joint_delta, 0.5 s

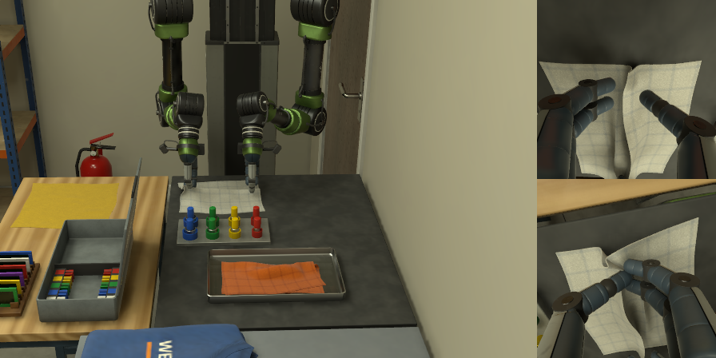R joints -13 -13 135 -11 -83 -166, 404 -167 865, -2 0 -100, -100 7 2, 0, tips 0 -3 140, 12 6 144, -12 4 145. L joints -39 -4 126 -22 -88 -150, 401 17 864, -1 0 -100, 100 -4 -1, 26, tips 0 23 146, 12 -20 147, -12 -21 147. Torso joints 577. Base. Camera 2284 -63 1868, -88 6 -46, 6 100 2

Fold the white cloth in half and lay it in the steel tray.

R500500499500500500500t500517490i500484491m500481490 L493482478495534521507t500503500i500495500m500496500 B500500500
